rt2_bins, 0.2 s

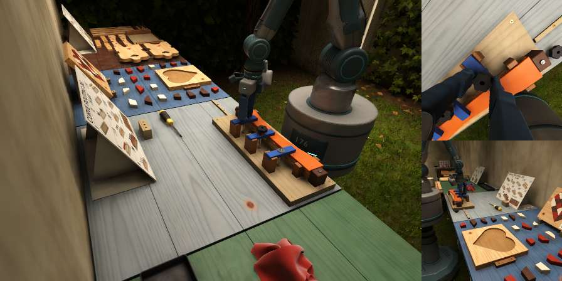R 285 -213 104, 0 -1 -100, -98 -17 0, 35. Base. Camera 1054 260 597, -62 -53 -58, -66 75 3

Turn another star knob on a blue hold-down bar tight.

0 129 133 128 127 128 47 255 128 128 128
